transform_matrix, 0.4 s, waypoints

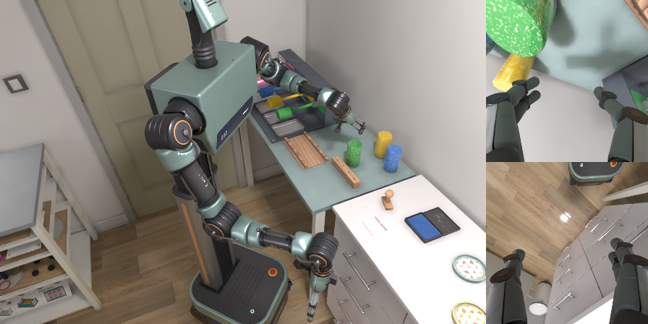R 508 -246 931, 0 0 -100, 0 100 0, 126, tips 0 -75 146, 12 74 147, -12 74 147. L 371 534 988, 13 55 -83, -98 22 -1, 83, tips 0 51 145, 12 -50 147, -12 -49 146. Base. Camera 659 -782 1976, -42 62 -66, 87 48 -10
right matrix: -1.000 0.000 -0.002 0.508 0.000 1.000 -0.001 -0.246 0.002 -0.001 -1.000 0.931; gripper: 0.126; thumb: 0.000 -0.075 0.146; index: 0.012 0.074 0.147; middle: -0.012 0.074 0.147
left matrix: -0.175 -0.976 0.131 0.371 -0.808 0.219 0.548 0.534 -0.563 -0.010 -0.826 0.988; gripper: 0.083; thumb: 0.000 0.051 0.145; index: 0.012 -0.050 0.147; middle: -0.012 -0.049 0.146
base: 0.000 0.000 0.000

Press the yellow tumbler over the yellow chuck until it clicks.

left matrix: -0.202 -0.979 0.036 0.485 -0.967 0.205 0.149 0.558 -0.154 -0.004 -0.988 0.995; middle: -0.012 -0.050 0.146
